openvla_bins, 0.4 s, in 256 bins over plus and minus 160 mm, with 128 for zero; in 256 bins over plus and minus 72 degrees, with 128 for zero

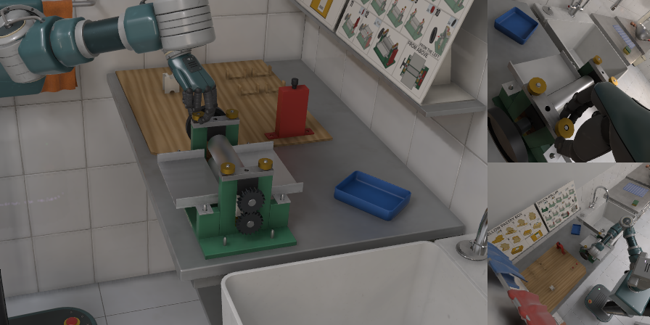R -101 -109 1565, -6 86 51, 70 40 -59, 25, tips 15 24 124, 24 64 126, 7 64 126, -10 40 66, -21 39 60. Base. Camera 1739, 6 -86 -51

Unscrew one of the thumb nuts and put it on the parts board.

128 128 128 128 128 128 17 130 150 122 127 122 125 127 122 124 128 128 126 129 128 125 128 128 128
